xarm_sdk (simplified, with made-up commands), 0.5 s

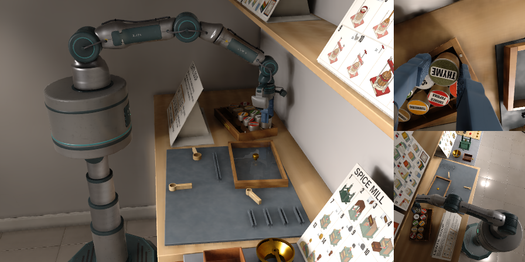R 770 -39 81, -1 0 -100, -55 -84 0, 50. Base. Camera 321 -1683 847, 8 90 -43, 99 -10 -4
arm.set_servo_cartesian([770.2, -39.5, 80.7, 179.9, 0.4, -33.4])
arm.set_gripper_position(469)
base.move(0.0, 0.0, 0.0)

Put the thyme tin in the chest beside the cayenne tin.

arm.set_servo_cartesian([770.1, -39.3, 55.8, 180.0, 0.3, -33.4])
arm.set_gripper_position(380)
base.move(0.0, 0.2, 0.0)
